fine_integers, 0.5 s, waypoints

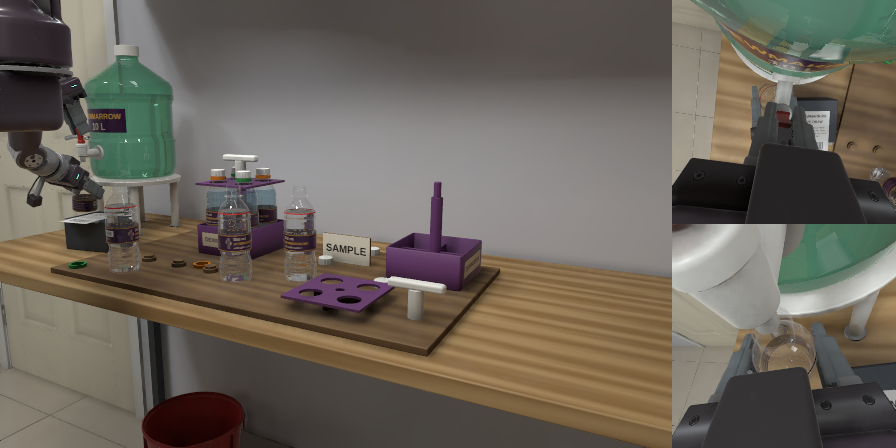R 644 143 122, 86 0 -51, -7 -99 -13, 58. L 622 133 281, 36 -12 -93, -30 -95 1, 17. Base. Camera -576 -764 315, 96 20 -20, 20 -98 0
64365,14282,12248,-26611,1973,-15062,5780,62235,13343,28054,29870,-4525,5852,1707,0,0,0

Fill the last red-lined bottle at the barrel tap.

64275,14353,12409,-26635,1931,-15095,5528,59936,14065,25649,29868,-4474,5762,1425,-14,4,4
